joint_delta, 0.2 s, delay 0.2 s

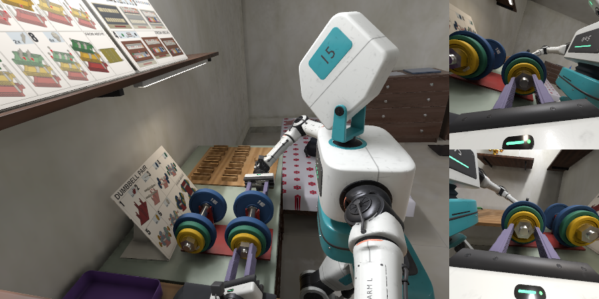R joints 76 68 -110 109 9 52 -125, 368 -92 98, -1 100 0, 100 1 -7, 57. L joints 51 80 -82 102 -1 66 -93, 362 187 101, 2 -100 0, -89 -2 46, 45. Torso joints 266. Base. Camera 220 764 695, 26 -88 -40, -97 -24 -10

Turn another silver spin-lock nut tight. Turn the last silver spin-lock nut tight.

R430505581498464499159478 L500498499498499502499491 T501 B500500500
